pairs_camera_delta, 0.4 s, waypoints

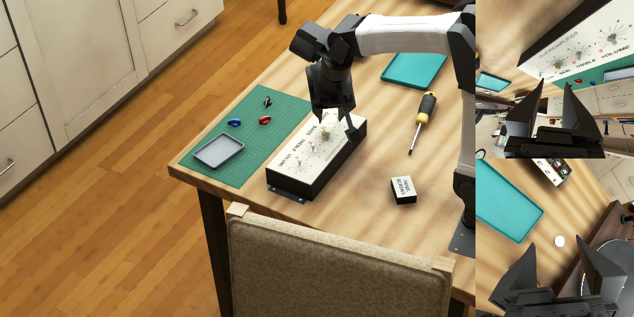R 527 -407 1951, -47 45 76, -29 -89 35, 75. L 194 -85 1649, -1 34 94, -99 11 -5, 39. Camera 1181, -10 -74 -67

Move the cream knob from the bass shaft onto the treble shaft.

L: position x=-4 y=-3 z=+7 rotation rx=+1.5 ry=-0.9 rz=-5.0
